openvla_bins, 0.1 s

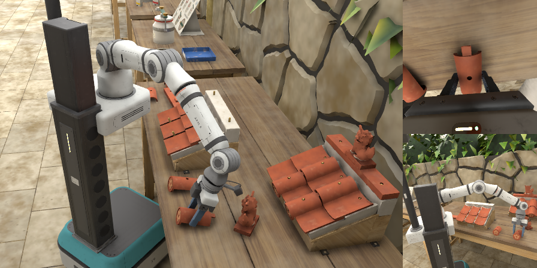R -28 256 1199, -44 79 42, 14 53 -84, 55. Base. Camera 880, 4 -85 -53

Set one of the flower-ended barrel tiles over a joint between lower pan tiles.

126 118 125 125 131 122 106 128 128 128
